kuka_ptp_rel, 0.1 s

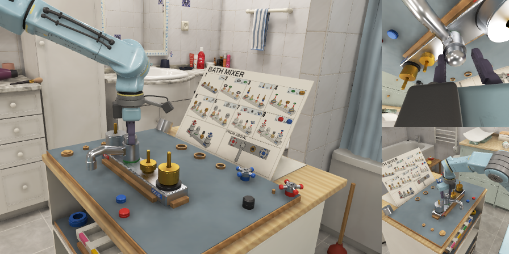R joints -50 43 -64 100 21 77 157, 557 84 915, 0 0 -100, 43 90 0, 45. Torso joints 421. Base. Camera 188 -541 1179, 64 70 -30, 75 -66 4

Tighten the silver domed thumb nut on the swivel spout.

PTP_REL {A1 1.77, A2 -1.13, A3 2.92, A4 -0.65, A5 -1.60, A6 -1.27, A7 -6.99}
